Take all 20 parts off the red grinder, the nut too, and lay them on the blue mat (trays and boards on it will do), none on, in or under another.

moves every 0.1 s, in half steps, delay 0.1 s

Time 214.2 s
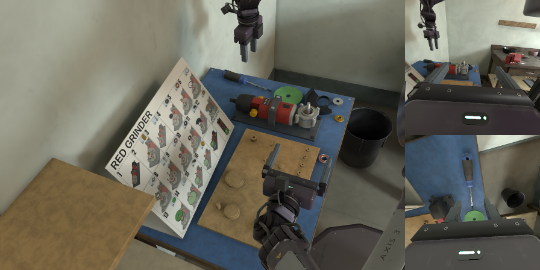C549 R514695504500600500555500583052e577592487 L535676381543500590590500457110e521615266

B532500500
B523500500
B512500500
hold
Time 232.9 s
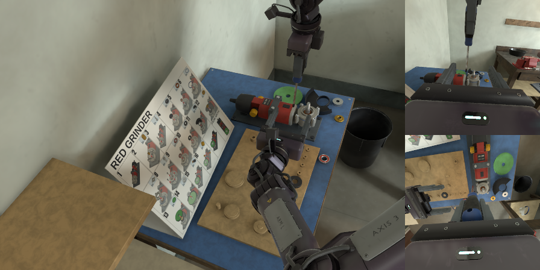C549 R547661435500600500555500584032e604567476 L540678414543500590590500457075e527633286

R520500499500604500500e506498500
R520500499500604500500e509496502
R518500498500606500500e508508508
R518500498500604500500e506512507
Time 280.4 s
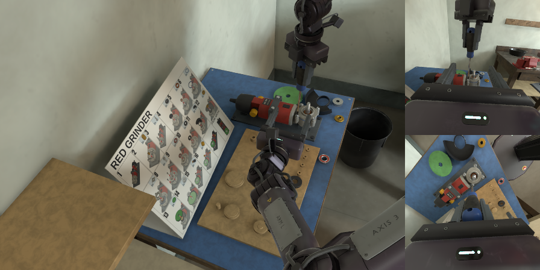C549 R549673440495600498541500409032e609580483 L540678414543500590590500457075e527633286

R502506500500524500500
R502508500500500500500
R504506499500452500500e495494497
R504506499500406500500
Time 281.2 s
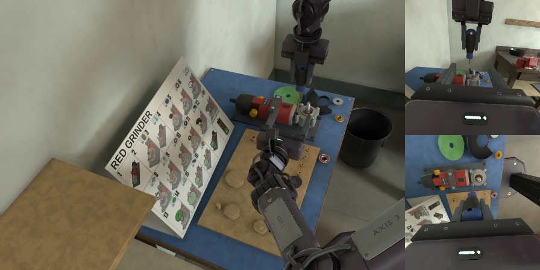C549 R549674440499600495597500477032e607577481 L540678414543500590590500457075e527633287

R506506499500382502500
R504506499500382502500
R504506501500382500500
R504506501500382500500e482482486
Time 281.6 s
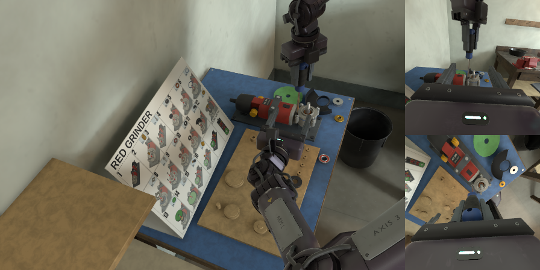C549 R550674440503600495580500560032e605574479 L540678414543500590590500457075e527633287

R504506501500382502500
R504506501500382502500
R502506501500382500500e485494491
R502506501500382500500
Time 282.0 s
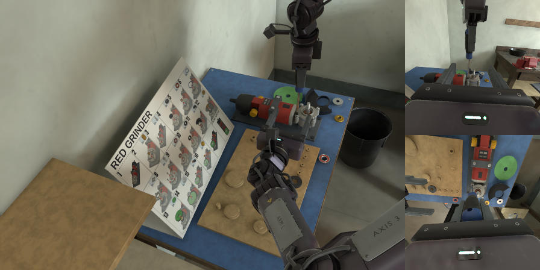C549 R550674440505600499504500600032e602571477 L540678414543499590590500457075e527633287

R502506501498382500500
R502506501498382500500e493504498
R502506500498382500500
R502506500498382500500
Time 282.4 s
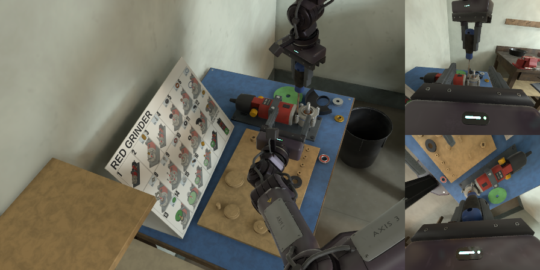C549 R550674440504600503426501567032e601569475 L540678414543500590590500457075e527633286

R502506500498382500500e500494498
R502506500498382500500e503508505
R502506500500382500500e506512509
R502506500500390500500
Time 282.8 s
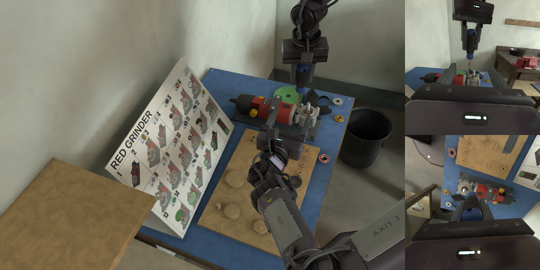C549 R550674440500600505401501485032e602569476 L540678414543499590590500457075e527633286

R502506500498430500500
hold
hold
R504506499500498500500
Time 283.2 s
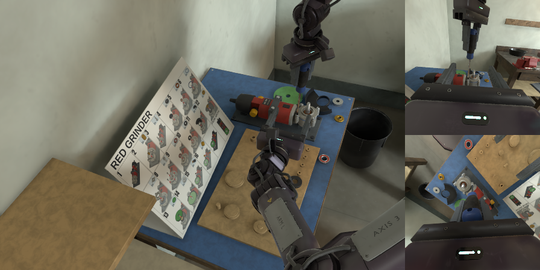C549 R549674440498600505410500456032e603568476 L540678414543500590590500457075e527633286

R504504499500502500500
R504498499500526500500
R504492499500554500500
R504490499500584500500
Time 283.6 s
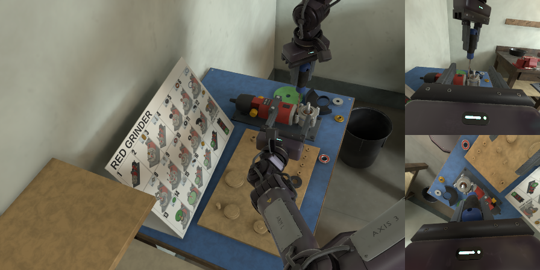C549 R550673440499600505403501476032e602569476 L540678414543500590590500457075e527633286

R504492499500606500500e492514502
R506498499500614500500e492514502
R504500499500616500500
R501498498500618500500
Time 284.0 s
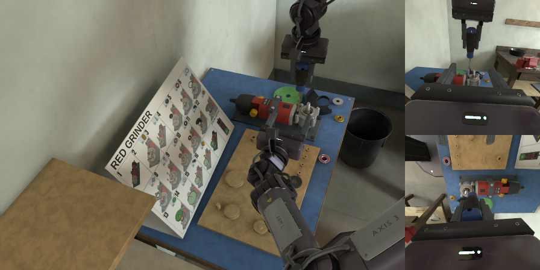C549 R550673440504600504417501556032e602572477 L540678414543500590590500457075e527633286

R503498497500618500500
R503498497500618500500e504516507
R503498497502618500500e503510505
R501498498502616500500e502500501
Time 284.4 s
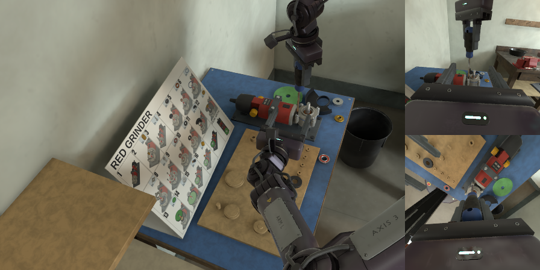C549 R550672440505600499493501600032e603576479 L540678414543500590590500457075e527633286

R501500498500616500500
R501498498500616502500e510512508
R501498498500618500500
R501498498500618500500
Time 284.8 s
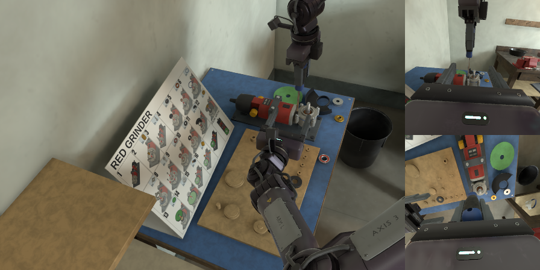C549 R550672440503600496565501576032e605577481 L540678414543500590590500457075e527633286

R500500500502618500500e507504504
R500500498502616500500e504492501
R500498498500616500500
R501498498500616500500e505512505
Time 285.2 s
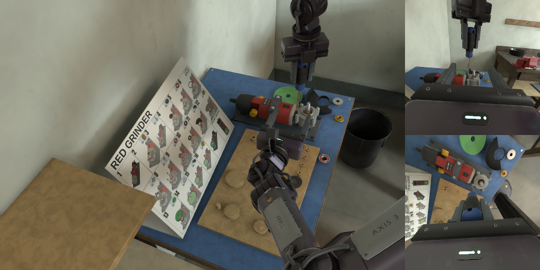C549 R549673440499600495599501486032e608580482 L540678414543500590590500457075e527633286

R502498500500618500500
R500498500500618500500e498498499
R502500500500612500500e495492497
R502502500500582500500
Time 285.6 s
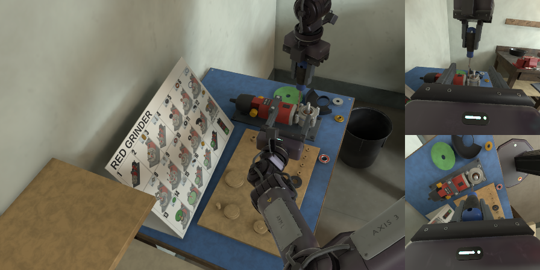C549 R549673440495600498553501415032e609580483 L540678414543500590590500457075e527633286

R502506500500550500500
R502506500500524500500
R502508500500500500500
R504506499500452500500e492492494
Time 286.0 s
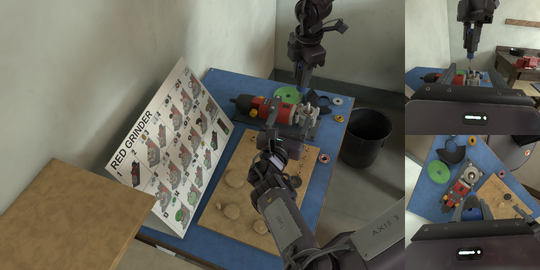C549 R549674440495600498533500406032e609581483 L540678414543500590590500457075e527633287

R504506499500406500500
R504506499500386500500
R504506499502382500500e490486494
R504506499502382500500
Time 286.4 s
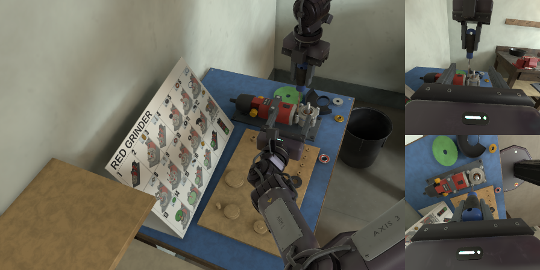C549 R549674440497600495590500456032e608578482 L540678414543500590590500457075e527633287

R504506499500382500500
R504506499500382502500
R504506501500382502500
R504506501500382502500
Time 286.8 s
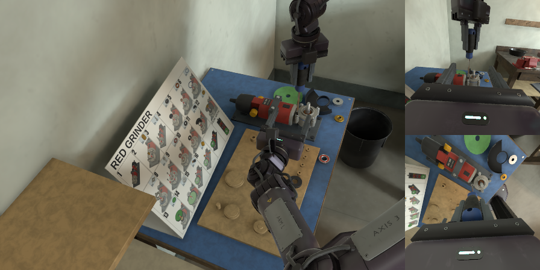C549 R550674439502600495591500541032e606576480 L540678414543500590590500457075e527633287

R504506501500382502500e482480486
R502506501500382500500
R502506501500382500500
R502506501500382502500
